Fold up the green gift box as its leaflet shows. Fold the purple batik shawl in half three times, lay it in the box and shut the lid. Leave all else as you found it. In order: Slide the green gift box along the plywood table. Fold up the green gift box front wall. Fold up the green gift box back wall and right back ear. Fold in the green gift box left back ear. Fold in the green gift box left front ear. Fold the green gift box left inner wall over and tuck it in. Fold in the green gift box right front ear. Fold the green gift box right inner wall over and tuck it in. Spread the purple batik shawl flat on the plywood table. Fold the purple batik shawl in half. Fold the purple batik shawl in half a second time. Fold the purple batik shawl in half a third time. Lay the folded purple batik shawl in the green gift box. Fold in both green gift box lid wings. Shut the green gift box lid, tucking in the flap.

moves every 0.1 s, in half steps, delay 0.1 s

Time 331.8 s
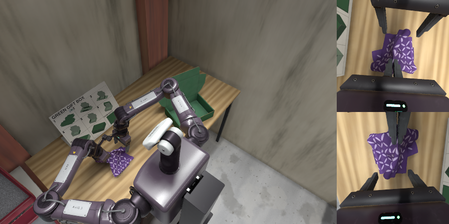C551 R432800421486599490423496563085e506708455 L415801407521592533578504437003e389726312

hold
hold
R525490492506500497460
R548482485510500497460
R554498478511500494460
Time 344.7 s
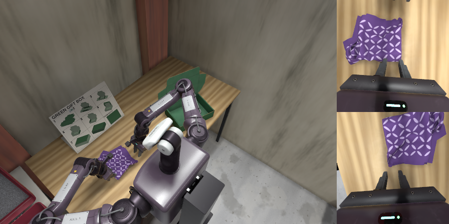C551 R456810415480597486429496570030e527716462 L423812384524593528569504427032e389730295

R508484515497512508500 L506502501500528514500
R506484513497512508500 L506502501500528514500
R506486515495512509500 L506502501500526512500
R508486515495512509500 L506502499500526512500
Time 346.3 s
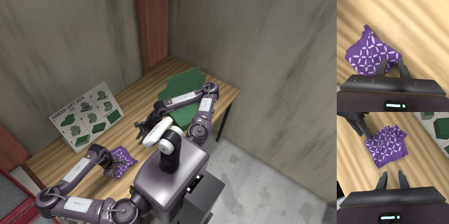C551 R457797429450585485462494592030e561718458 L427814386510599511486512402032e390724315

R499494506497508505500e507500495 L506508499497530508500
L504510501497528506500
L504514501497528506500
L506514499495528507500
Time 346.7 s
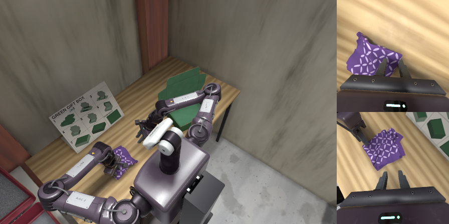C551 R457795431447584486467495594030e564719457 L428816387507600506463508407032e391722321

L504514499495528507500
L504514499495528507500
L504514499497528506500
L504512499497522505500
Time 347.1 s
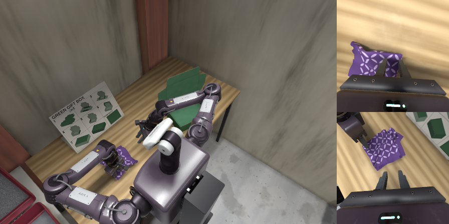C551 R457796431447584486467495594030e564719457 L429819387502600501444502417032e393721327

L504508499497516505500
hold
L500502500500502500500
L500502498
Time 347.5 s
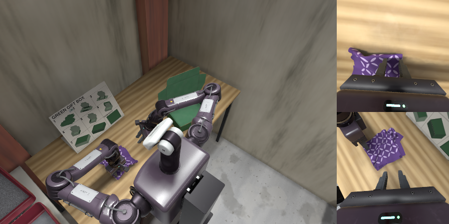C551 R457796431447584486467495594030e564719457 L429820387500600499436499424032e394721331

hold
hold
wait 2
R499500496
hold
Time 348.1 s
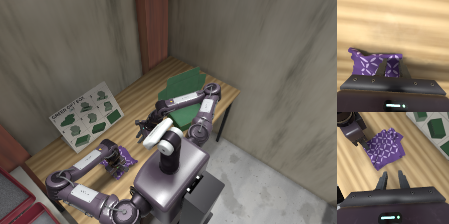C551 R457796431447584486467495594030e564719457 L429820387500600499436500424032e394721330

hold
hold
L502512498
L502522498
L500524498
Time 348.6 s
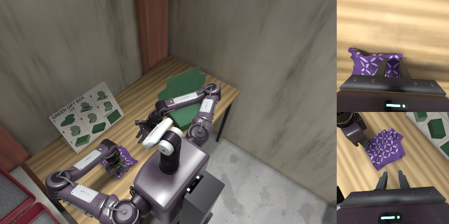C551 R457795431447584486467495594030e564719457 L429821387500600499436500423032e394722330

L500522498
L502518498
L502512500
hold
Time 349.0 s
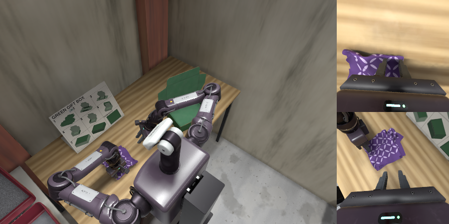C551 R457795431447584486467495594030e564719457 L429825387500600499436500424032e395724331

L500504498
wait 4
L502504498
hold
hold
hold
L500504498500500500497
hold
L502506498
hold
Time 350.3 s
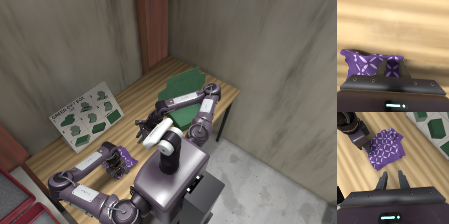C551 R457795431447584486467495594030e564719457 L429826387500600499436500423032e395725331

hold
L500504500502500500497
hold
L502504498500500500497
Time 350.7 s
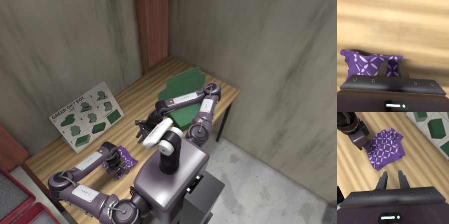C551 R457795431447584486467495594030e564719457 L429826387500600500436500423027e395725331

hold
L502504500500500500497
hold
L502506498502500500497
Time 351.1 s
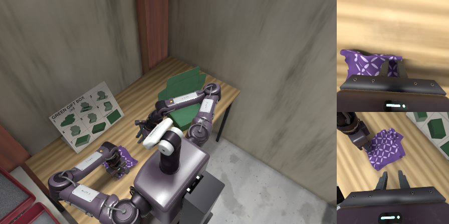C551 R457795431447584486467495594030e564719457 L429826387500600499436499423021e395725331

hold
L500504498500500500497
hold
L500506500500500500497
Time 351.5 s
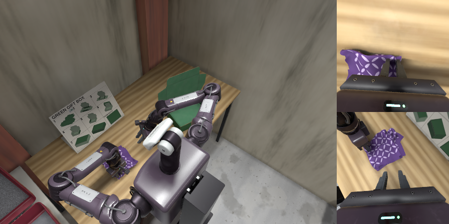C551 R457795430447584486467495594030e564719457 L429826387500600499436500423017e395725331

hold
L500506498500500500497
hold
L502504498502500500497
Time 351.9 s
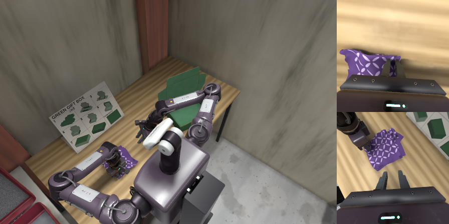C551 R457795431447584486467495594030e564719457 L429827387500600499436499423013e395725331

hold
L500506498500500500497
hold
L500506498
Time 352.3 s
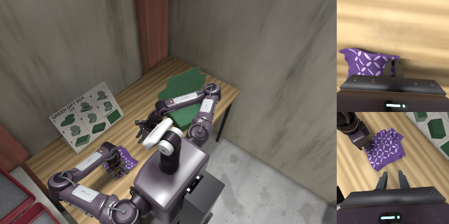C551 R457795430447584486467495594030e564719457 L430826387500600500436500423007e395725331

hold
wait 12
L500504498
L500496498
L500488498500500502500
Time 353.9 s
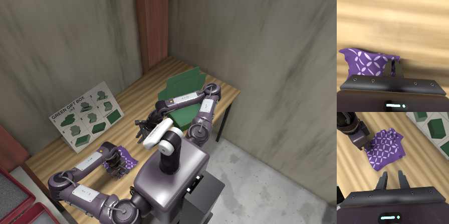C551 R457795431447584486467495594030e564719457 L430826387501600499436500423006e395725331

L499476496502500502495
L502466498502500502500
L503464495503500504500
L505464495503500504500
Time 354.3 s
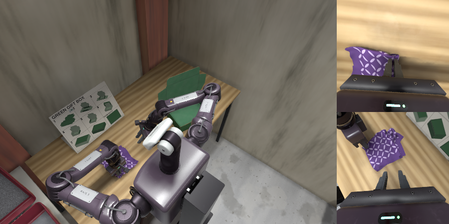C551 R457795431447584486467495594030e564719457 L430819387498600501436500424003e394721330

L507464495503500504500
L509466493503500504500e500464498
L509466493505500503500e504454501
L507466493505500503500e504460497
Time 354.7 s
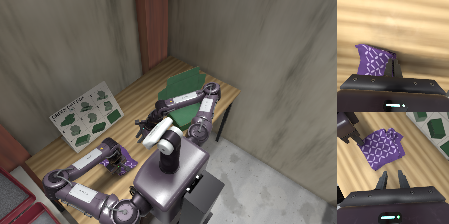C551 R457795431447584486467495594030e564719457 L431812386496600503436500423003e394717329

L507466493505500503500
L507464495505500503500
L509464493505500503500e503466494
L509464493506500503500e505454489
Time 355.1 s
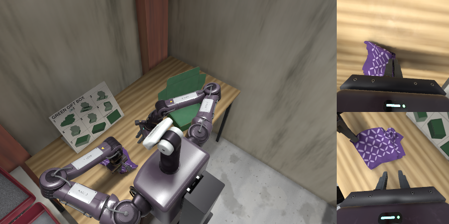C551 R457795431447584486467495594030e564719457 L433804385493600507436501423003e394710328

L509466495506500503500e505462489
L507466493506500503500e500474484
L507466493506500503500
L509466493506500503500
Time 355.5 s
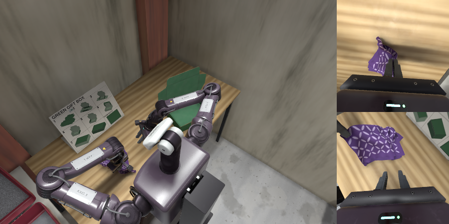C551 R457795431447584486467495594030e564719457 L435796384491599512436503424003e395701325

L511466492506500503500e506466487
L511464494506500503500e512454488
L511466492506500501500e512462486
L511466492506500501500
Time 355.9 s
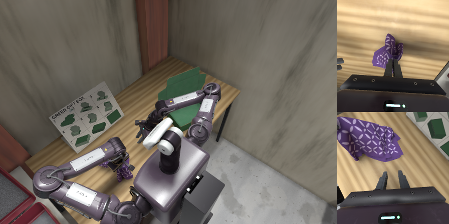C551 R457795431447584486467495594030e564719457 L437787383488598517435505424003e397694323

L511466492505500503500
L511466492505500503500
L513466492505500503500e512468486
L511468490504500501500e520456483
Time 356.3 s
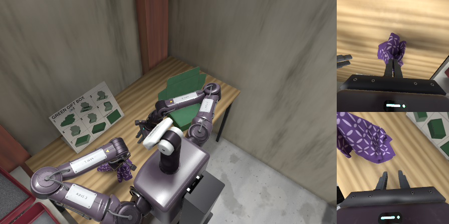C551 R457796431447584486467495594030e564719457 L439779381486597521435507424003e399687319

L509474493504500501500e516466486
L507482495504500501500
L504492497
L502498498
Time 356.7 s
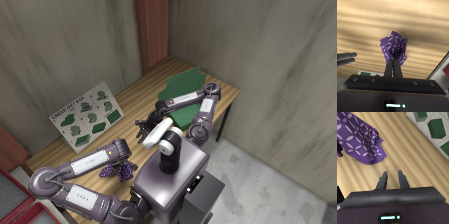C551 R457795430447584486467495594030e564719457 L441774380485596523435508424003e401682317

hold
hold
hold
hold
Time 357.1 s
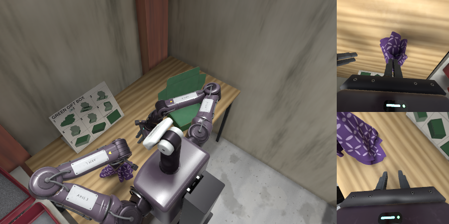C551 R457795431447584486467495594030e564719457 L441774380485596523435508424003e402682317

hold
hold
hold
L500500500 B499500500
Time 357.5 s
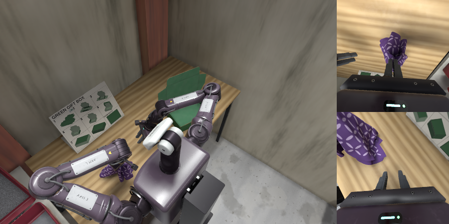C551 R457795431447584486467495594030e564719457 L441774380485596523435508424003e402682317

L498500502 B498500500
L496500503 B497500500
L494502503 B496500500
L494502503 B495500500
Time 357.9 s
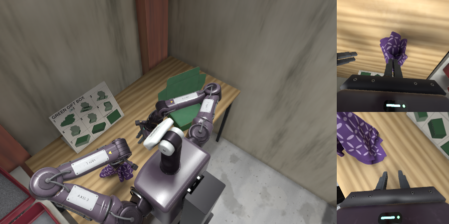C551 R457795430447584486467495594030e564719457 L441774380485596523435508424003e402682316

L493500505 B495500500
L493500505 B494500500
L491502505 B493500500
L489502508 B493500500
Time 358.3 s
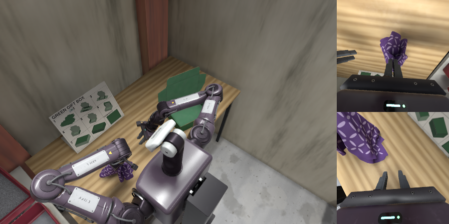C551 R459795428447584486467495594030e566719455 L441774380485596523435508424003e403682314

L489500510 B492500500
L487502510 B491500500
L487502510 B490500500
L485500510 B490500500
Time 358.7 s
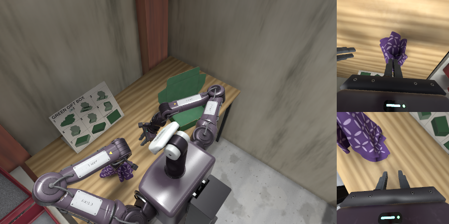C551 R462795426447584486467495594030e569719453 L441774380485596523435508424003e406683312

L484500512 B489500500
L484500512 B489500500
L484502512 B488500500
L482502515 B487500500
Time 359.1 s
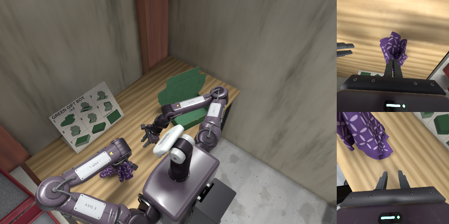C551 R466795423447584486467495594030e572719450 L441774380485596523435508424003e409684309

L482500515 B487500501
L482500517 B487500501
L478502517 B486500500
L478502517 B485500500
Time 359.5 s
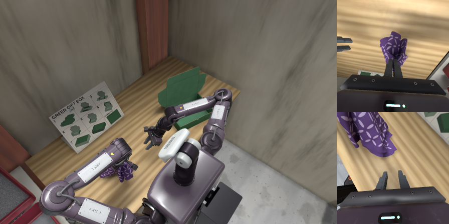C551 R470795419447584486466495594030e577719446 L441774380485596523435508424003e413685306

L478500517e503498504 B485500500
L478500517 B484500500
L478500519 B484500500
L476500517 B484500500
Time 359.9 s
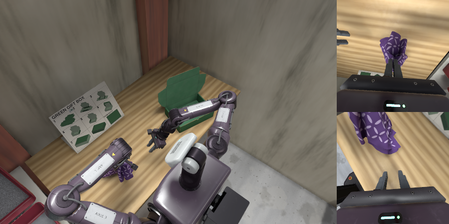C551 R476795414447584486466495594030e582719442 L441774380485596523435508424003e418685302

L474500520 B484500500
L476502519 B484500500
L476500519 B483500500
L476500519 B483500500
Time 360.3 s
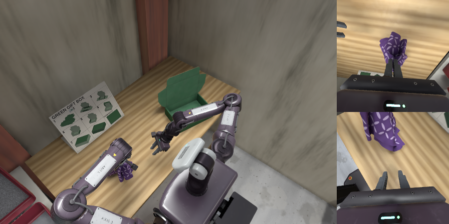C551 R482795409447584486466495594030e589719436 L440774380485596523435508424003e425686298

L476500519 B483500500
L474502520 B483500500
L474502520 B483500500
L474500520 B483500500
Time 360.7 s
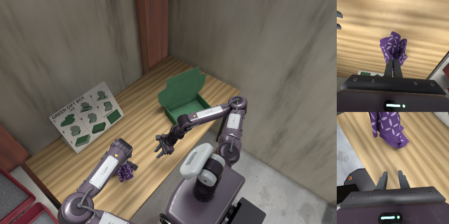C551 R487795405447584486466495594030e593719432 L441774380485596523436508424003e430687296

L474500520 B483500501
L476500519e506498513 B483500501
L476500519 B483500500
L476500519 B483500500
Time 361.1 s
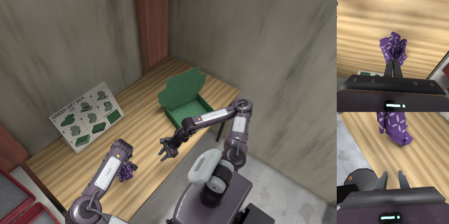C551 R493795400447584486466495594030e599719427 L441774380485596523436508424003e436688294

L474500520 B484500500
L476502519 B484500500
L476502519 B484500500
L476500517 B484500500
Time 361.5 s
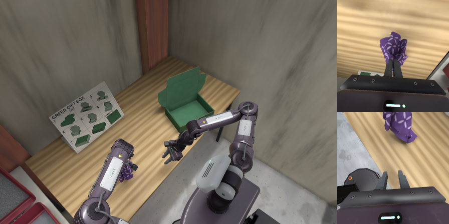C551 R498795395447584486466495594030e605719423 L441774380485596523436508424003e443689293

L478500517 B485500500
L478500517 B485500500
L478500517 B485500500
L480500515 B486500500
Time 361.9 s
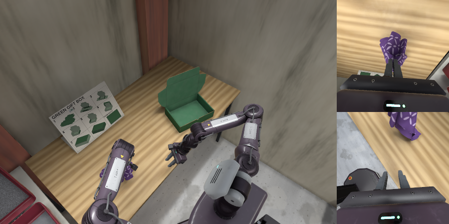C551 R504795391447584486466495594030e610719418 L440774380485596523436508424003e449690292

L480500515 B487500500
L480502515 B487500500
L482502515 B487500500
L484500514 B488500500
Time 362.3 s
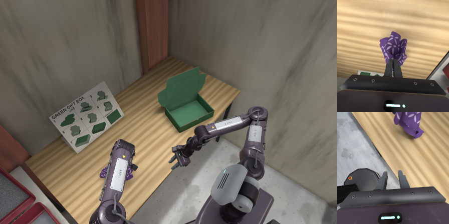C551 R509795387447584486466495594030e616719414 L440774380485596523436508424003e456691291

L486500512 B489500500
L486500512 B489500501
L483500510 B490500501
L485500510 B490500500
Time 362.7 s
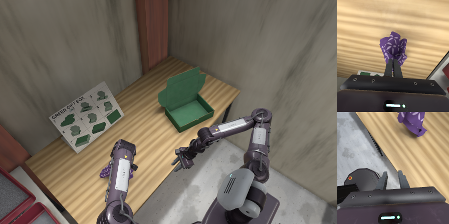C551 R512795383447584485466495594030e619719411 L440774380485596523436508424003e461692291

L487500510 B491500499
L489502508 B492500500
L491502507 B493500500
L491502505 B493500500
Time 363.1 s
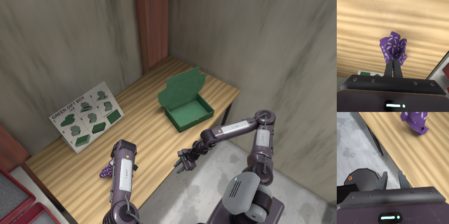C551 R515795381447584486466495594030e622719409 L441774380485596523436508424003e464693291

L493500505 B494500500
L494500503 B495500500
L494500503 B496500500
L494500503 B496500500
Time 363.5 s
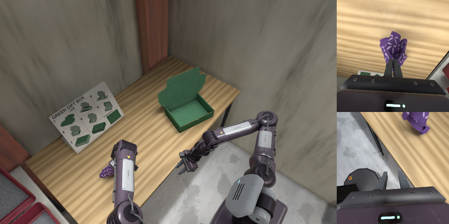C551 R517795380447584486466495594030e624719407 L441774380485596523436508424003e467694292

L496500503
L498500498 B498500500
L498500498
hold
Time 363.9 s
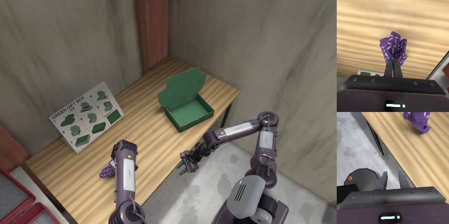C551 R518795379447584486466495594030e625719406 L441774380485596523436508424003e469695292

hold
hold
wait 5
R491502495501504504540
R481502493499508508540
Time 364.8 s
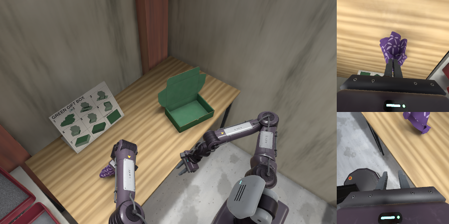C551 R517795379446583486467495594030e624719406 L441774380485596523436508424003e469695292

R472502490498512514540
R464502487499516518540
R462502485499518518540
R462502487499518518540
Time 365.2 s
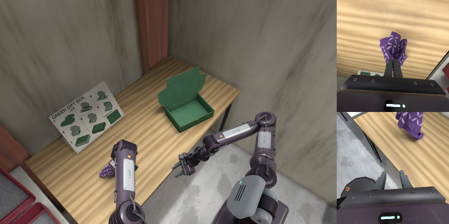C551 R510796377437577491477493597045e623720407 L441774380485596523436508424003e469695292

R462502487499518520537
R462502487499518520500
R462502487499518518500
R462502487500518518500
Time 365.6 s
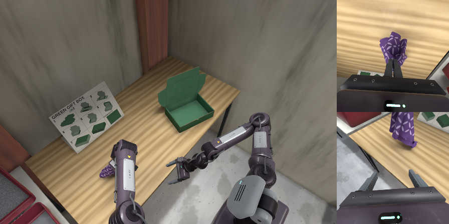C551 R501796374425566500494492600089e616724409 L441774380485596523436508424003e469695292

R462502487501518520500
R464502489499518520500e459520508
R466500489499518520500
R464500487499518520500
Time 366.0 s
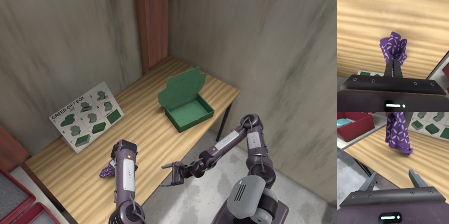C551 R492796372416554511509493599089e607729410 L441774380485596523436508424003e469694292

R464502487499518518500
R464502489499518518500
R464502489499518520500
R466502489499516520500
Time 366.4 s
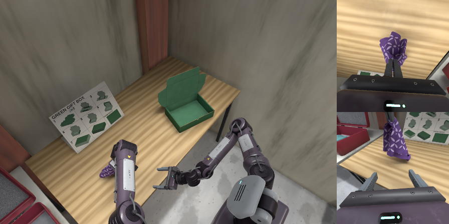C551 R484797369412542522523497597089e594739409 L441774380485596523436508424003e469694292

R472500490500514516500
R481500493499510510500
R489500495501506506500
hold
